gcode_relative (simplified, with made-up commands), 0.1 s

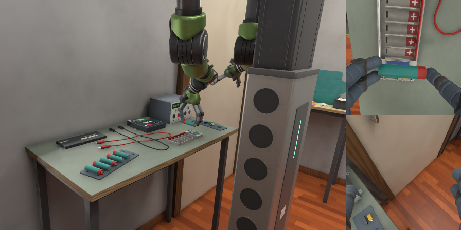R 343 -530 217, 58 -50 -65, -65 -76 1, 126, tips 0 -75 146, 12 74 147, -12 74 147. L 316 -169 73, -1 0 -100, 100 -2 -1, 59, tips 0 38 145, 12 -38 146, -12 -39 146. Base. Camera -325 735 404, 61 -75 -27, -76 -64 5

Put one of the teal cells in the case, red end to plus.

T1 G91 G1 X-1.1 Y-1.2 Z-0.3
T2 G91 G1 X-0.9 Y-1.1 Z0.1 A0.0 B0.0 C0.0 S44.5
M100 (base) -0.8 -0.4 0.0
